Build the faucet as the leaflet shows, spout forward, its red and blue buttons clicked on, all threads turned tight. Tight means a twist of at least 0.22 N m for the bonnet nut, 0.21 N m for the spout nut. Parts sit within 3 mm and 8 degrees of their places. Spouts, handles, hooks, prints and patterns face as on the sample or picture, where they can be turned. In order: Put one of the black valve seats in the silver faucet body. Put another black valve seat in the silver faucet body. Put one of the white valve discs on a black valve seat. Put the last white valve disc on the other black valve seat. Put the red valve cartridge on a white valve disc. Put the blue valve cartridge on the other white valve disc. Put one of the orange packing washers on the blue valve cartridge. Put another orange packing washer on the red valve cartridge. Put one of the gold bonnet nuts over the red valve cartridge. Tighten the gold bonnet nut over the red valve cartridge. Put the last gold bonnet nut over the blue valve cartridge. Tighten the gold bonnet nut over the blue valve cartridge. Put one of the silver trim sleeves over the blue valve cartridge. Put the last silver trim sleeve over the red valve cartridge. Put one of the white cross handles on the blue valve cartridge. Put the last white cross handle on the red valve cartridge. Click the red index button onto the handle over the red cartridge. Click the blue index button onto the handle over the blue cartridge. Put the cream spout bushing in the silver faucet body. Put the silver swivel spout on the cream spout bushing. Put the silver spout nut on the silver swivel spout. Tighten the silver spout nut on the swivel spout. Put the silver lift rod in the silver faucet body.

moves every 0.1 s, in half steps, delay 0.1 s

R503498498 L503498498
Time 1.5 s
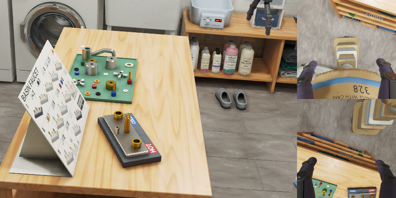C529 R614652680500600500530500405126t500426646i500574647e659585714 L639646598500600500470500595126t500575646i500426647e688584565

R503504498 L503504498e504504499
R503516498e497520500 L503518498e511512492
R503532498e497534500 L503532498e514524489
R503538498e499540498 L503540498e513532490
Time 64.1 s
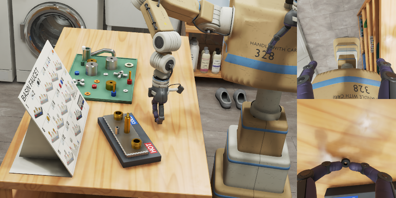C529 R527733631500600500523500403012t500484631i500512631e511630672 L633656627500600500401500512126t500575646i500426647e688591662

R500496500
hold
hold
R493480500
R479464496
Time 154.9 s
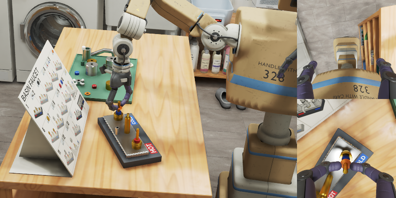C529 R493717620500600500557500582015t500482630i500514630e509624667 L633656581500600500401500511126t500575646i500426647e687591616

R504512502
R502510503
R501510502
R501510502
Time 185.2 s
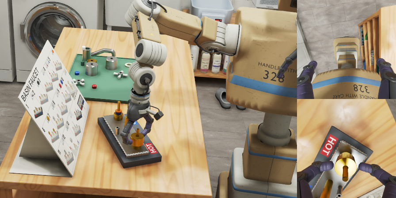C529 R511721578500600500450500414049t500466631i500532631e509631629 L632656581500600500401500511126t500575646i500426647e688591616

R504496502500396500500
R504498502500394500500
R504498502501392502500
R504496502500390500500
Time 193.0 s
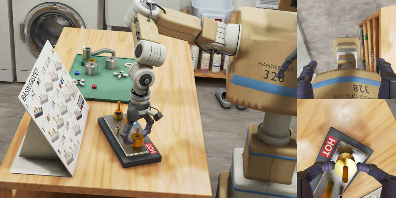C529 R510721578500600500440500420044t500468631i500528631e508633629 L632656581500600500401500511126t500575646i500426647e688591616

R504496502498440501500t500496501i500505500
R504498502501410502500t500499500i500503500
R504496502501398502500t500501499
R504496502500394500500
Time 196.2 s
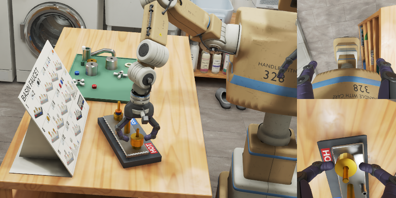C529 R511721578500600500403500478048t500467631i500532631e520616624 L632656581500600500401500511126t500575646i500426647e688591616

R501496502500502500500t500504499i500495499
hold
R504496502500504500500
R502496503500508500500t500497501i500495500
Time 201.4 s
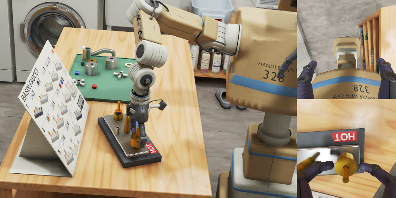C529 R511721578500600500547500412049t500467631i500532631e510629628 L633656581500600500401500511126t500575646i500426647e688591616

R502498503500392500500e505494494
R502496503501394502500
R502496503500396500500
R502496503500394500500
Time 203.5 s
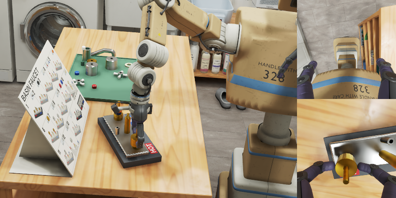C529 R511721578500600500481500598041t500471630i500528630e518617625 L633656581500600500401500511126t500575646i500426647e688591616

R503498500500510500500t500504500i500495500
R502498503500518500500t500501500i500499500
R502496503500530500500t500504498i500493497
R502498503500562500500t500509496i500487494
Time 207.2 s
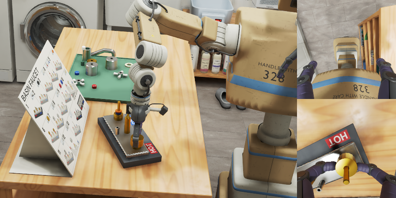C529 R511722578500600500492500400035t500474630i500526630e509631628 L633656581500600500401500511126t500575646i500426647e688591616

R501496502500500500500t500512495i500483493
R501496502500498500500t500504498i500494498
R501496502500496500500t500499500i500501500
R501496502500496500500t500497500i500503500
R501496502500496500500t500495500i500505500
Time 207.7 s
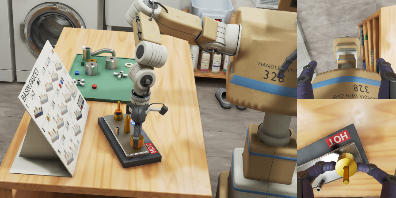C529 R511722578500600501494501400039t500471630i500527630e509631628 L633656581500600500401500511126t500575646i500426647e688591616

Rt500494501i500506501
R504496502498498501500t500496501
Ri500502501
Rt500501500
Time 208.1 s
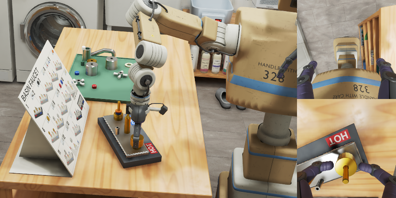C529 R511722578500600500496500400050t500466631i500532631e509631628 L633656581500600500401500511126t500575646i500426647e688591616

hold
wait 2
R501476502t500499501i500501501
R501452504
R500426513500494500500e518450514
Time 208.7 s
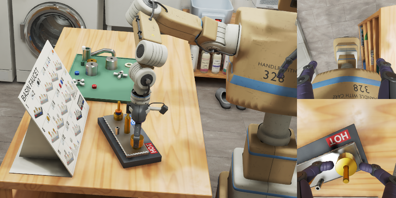C529 R511718578500600500496500400050t500467631i500533632e510629630 L632656581500600500401500511126t500575646i500426647e688591616

R494416525502488499500e527432525
R483436550500478500500e515448546
R474468572500468500500e500474566
R468488584500462500500e493490570
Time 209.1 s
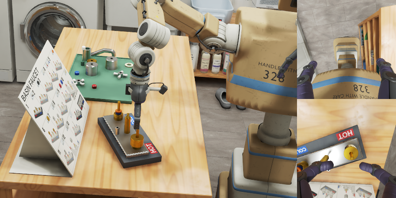C529 R507705588500600499512499401051t500466632i500533632e512618641 L633656581500600500401500511126t500575646i500426647e688591616

R468492584501462502500e498488567
R470494583503462500500e504488565
R471492585503462500500e504492565
R471492585501462502500e505498566
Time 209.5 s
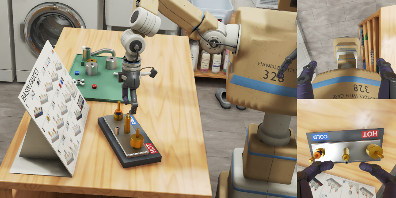C529 R500704605501600500540499408051t500466632i500533632e512617657 L633656581500600500401500511126t500575646i500426647e688591616

R470494583501462502500e510496560
R468496584501462502500
R468494584501462502500
R470494586501462502500
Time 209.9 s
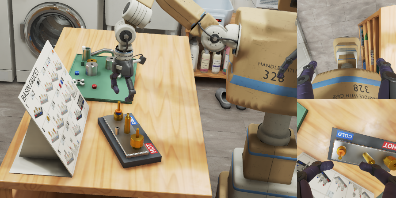C529 R494703621501600499561499421051t500466632i500533632e515616671 L633656581500600500401500511126t500575646i500426647e688591616

R470494586501460502500e519496546
R470496583501460502500e517498540
R470498583503462500500
R470498583501462502500
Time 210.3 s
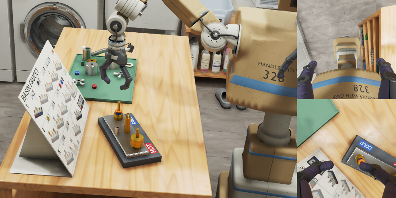C529 R486703639501600499581499442051t500466632i500533632e520615681 L633656581500600500401500511126t500575646i500426647e688591616

R470496583501460502500
R470498583501460502500
R470500583501462502500
R470500583501462502500
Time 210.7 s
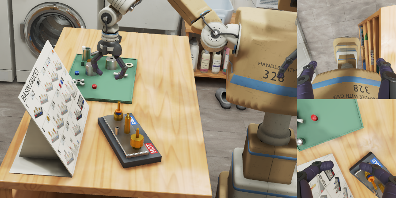C529 R479704656501600499594499467051t500466632i500533632e524613686 L633656581500600500401500511126t500575646i500426647e688591616

R470500583501460502500
R470500583501460502500
R472502582501462502500
R472502582501462502500
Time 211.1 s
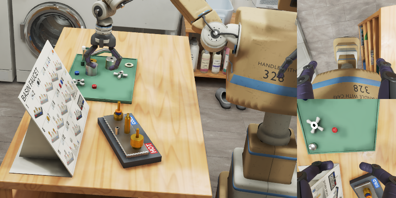C529 R471705676501600500600499499051t500466632i500533632e524613686 L633656581500600500401500511126t500575646i500426647e688591616

R470504583501460502500
R470504583501462502500
R470504583501462502500
R470504583501462502500
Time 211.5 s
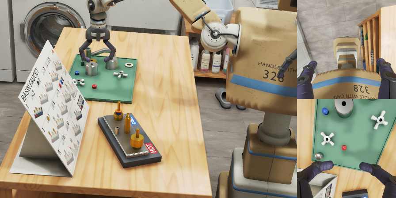C529 R465706691501600500597499523051t500466632i500533632e521617685 L633656581500600500401500511126t500575646i500426647e688591616

R470504583501460502500
R470506580500462503500
R472506576500466503500
R480502560501472502500
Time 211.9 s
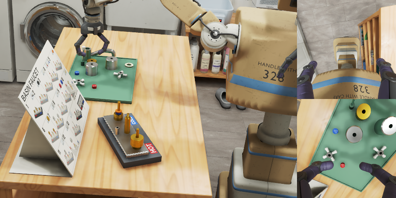C529 R457708711500600499585500553051t500466632i500533632e514626685 L632656581500600500401500511126t500575646i500426647e688591616

R487500542501480502500
R494500522501490502500
hold
hold
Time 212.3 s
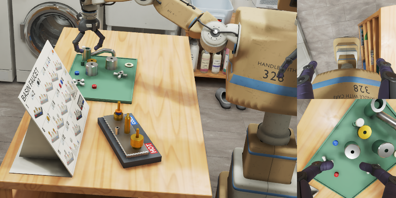C529 R455708717500600500579500561051t500466632i500533632e512632686 L633656581500600500401500511126t500575646i500426647e688591616

hold
R503496500
B499500500
B490499500
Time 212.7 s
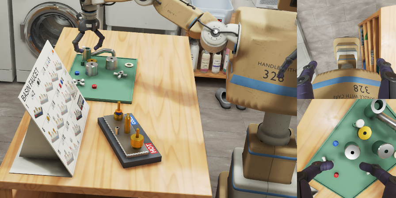C529 R455708717500600500580500561051t500466632i500533632e512632686 L633656581500600500401500511126t500575646i500426647e688591616

B475498500
B462497500
B456496500
B460496500
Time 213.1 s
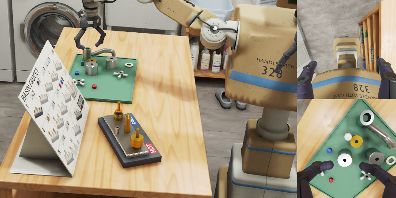C529 R456708734500600499580501560051t500466632i500533632e513632701 L633655600500600499401500512126t500575646i500426647e688591631

B471497500
hold
hold
hold
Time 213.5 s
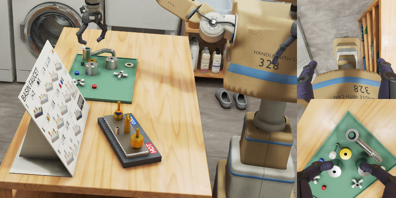C529 R456708738500600500580500560051t500466632i500533632e513631707 L633656603500600500401500512126t500575646i500426647e688591638

hold
hold
hold
hold
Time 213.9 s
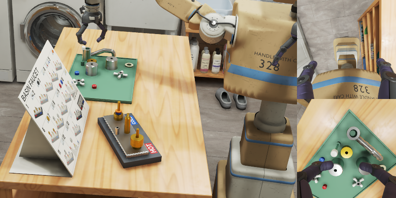C529 R456708739500600500580500560051t500466632i500533632e513632708 L633655603500600500401500511126t500575646i500426647e688591638

hold
R508506497
R511518494
R509530496
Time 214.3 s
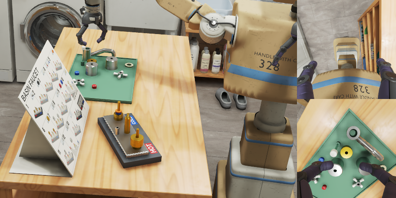C529 R456710738500600500580500560051t500466632i500533632e513631708 L633656603500600500401500511126t500575646i500426647e688591638

R504538499
R503544500
R503548500
R503548500
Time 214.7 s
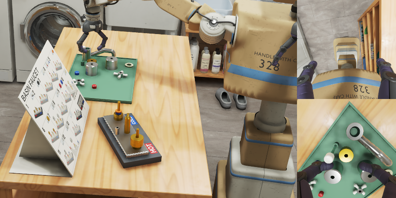C529 R457720738500600500580500560051t500466632i500533632e512636709 L633656603500600500401500511126t500575646i500426647e688591638

R503544500
R503536500
R504532499
R504522499
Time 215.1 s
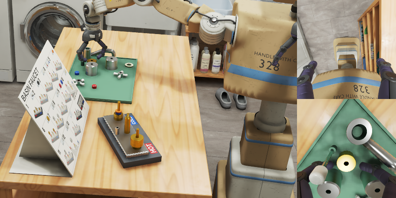C529 R457730737500600500580500560051t500466632i500533632e511642710 L633656603500600500401500511126t500575646i500426647e688591638

R503514500
hold
hold
hold
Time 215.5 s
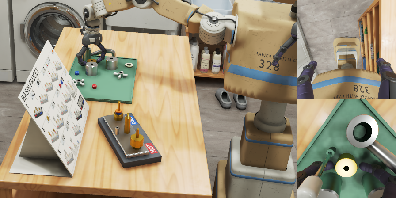C529 R456732737500600500580500560051t500466632i500533632e511643710 L633656603500600500401500511126t500575646i500426647e688591638

hold
hold
R507496500
hold
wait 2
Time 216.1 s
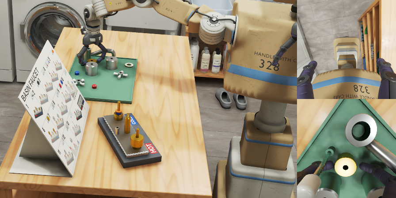C529 R457732737500600500580500560049t500467632i500533632e511643711 L633656603500600500401500511126t500575646i500426647e688591638

Rt500505498i500495498
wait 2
Ri500495500
Rt500508500i500495500
Ri500495500
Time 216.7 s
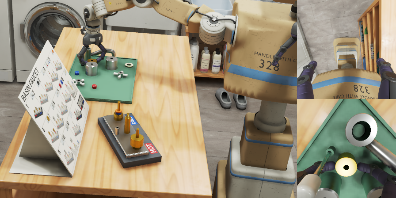C529 R457732737500600500580500560038t500473631i500527631e511643711 L633656603500600500401500511126t500575646i500426647e688591638

Rt500503499i500498499
Rt500503497i500491496
Rt500506496i500486494
Rt500508497i500486494
hold
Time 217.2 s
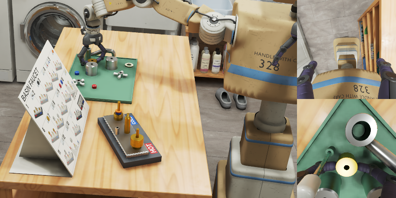C529 R457732737500600500580500560036t500473630i500526630e511643711 L633656603500600500401500511126t500575646i500426647e688591638

hold
R504476499t500508497
R503452498
R509428488500494500500
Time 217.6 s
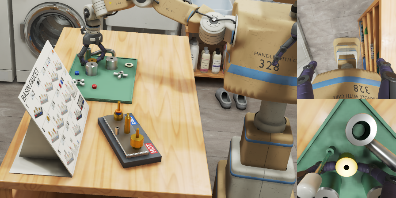C529 R457727737500600500580500561036t500474630i500526630e512639710 L633656603500600500401500511126t500575646i500426647e688591638

R514418472500486500500
R522434446500476500500
R526460422500468500500
R529476413497462500500
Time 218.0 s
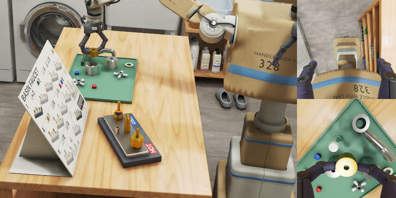C529 R460715729499600501571500570036t500474630i500526630e516623706 L633656603500600500401500511126t500575646i500426647e688591638

R530478410497460500500
R529478413499462498500e517460477
R530480414499462498500e515466476
R530482414497462500500
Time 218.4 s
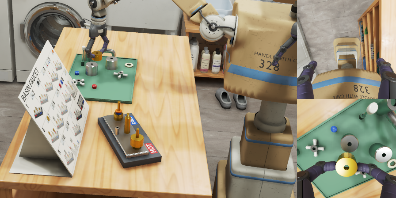C529 R466711709500600501548500588036t500474630i500526630e521613701 L633656603500600500401500511126t500575646i500426647e688591638

R529482415497462500500
R529480413500462500500
R529482413500462500500
R529484413499462498500
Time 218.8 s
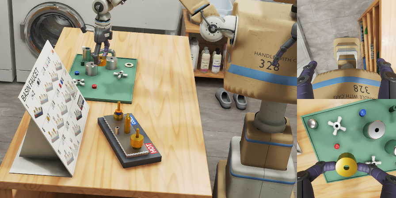C529 R472707688499600501517499598036t500474630i500526630e524606693 L633656603500600500401500511126t500575646i500426647e688591638

R529484415497462500500
R530486414497462500500
R529488415499462498500e499494473
R529490413499462498500e491504484
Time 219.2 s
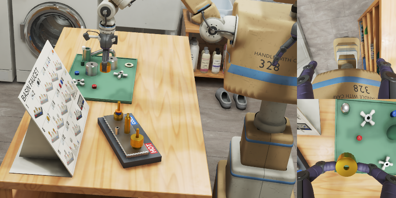C529 R478705671499600500492500600036t500474630i500526630e526602686 L633656603500600500401500511126t500575646i500426647e688591638

R528490414499462498500e484514495
R529490415498462501500e478520494
R529490415498462501500e473524488
R529490413500462500500e469528479
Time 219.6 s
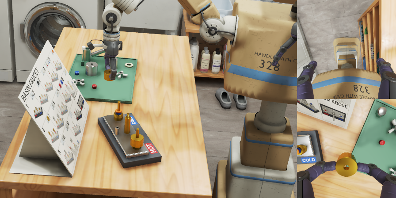C529 R483704652499600500464499593036t500474630i500526630e523605685 L633656603500600500401500511126t500575646i500426647e688591638

R531492411499462498500e472524463
R529492413499462498500e485512446
R530494414500462500500
R528504418498464501500
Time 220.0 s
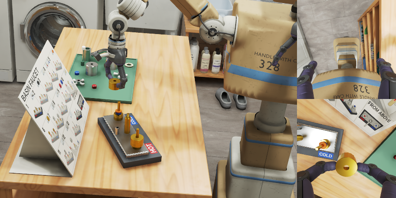C529 R489703633500600501439499580036t500474630i500526630e519608674 L633656603500600500401500511126t500575646i500426647e688591638

R526516425497468500500
R515530454497480500500
R507536482497492500500
R504524499
